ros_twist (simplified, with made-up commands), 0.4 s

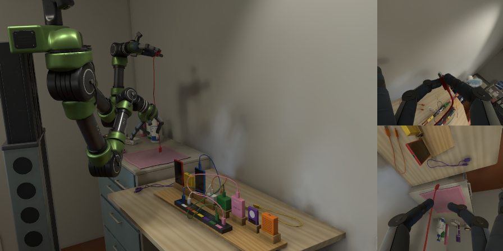R 395 280 298, 20 41 -89, -98 4 -20, 66, tips 0 -21 146, 12 103 128, -12 21 146. L 463 398 664, 88 -45 -16, -37 -84 40, 51, tips 0 15 143, 12 -104 128, -12 -2 142. Base. Camera 147 -1555 748, 22 95 -23, 97 -23 -5

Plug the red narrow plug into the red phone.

right_twist: {linear: {x: 0.000, y: 0.000, z: 0.000}, angular: {x: 0.00, y: 0.00, z: 0.00}}
right_gripper: {position: 0.066}
right_thumb: {thumb_x: 0.000, thumb_y: 0.000, thumb_z: 0.000}
right_index: {index_x: 0.000, index_y: 0.000, index_z: 0.000}
right_middle: {middle_x: 0.000, middle_y: 0.000, middle_z: 0.000}
left_twist: {linear: {x: 0.000, y: 0.000, z: 0.000}, angular: {x: 0.00, y: 0.00, z: 0.00}}
left_gripper: {position: 0.036}
left_thumb: {thumb_x: 0.000, thumb_y: 0.000, thumb_z: 0.000}
left_index: {index_x: 0.000, index_y: 0.000, index_z: 0.000}
left_middle: {middle_x: 0.000, middle_y: 0.000, middle_z: 0.000}
cmd_vel: {linear: {x: 0.000, y: 0.000}, angular: {z: 0.000}}
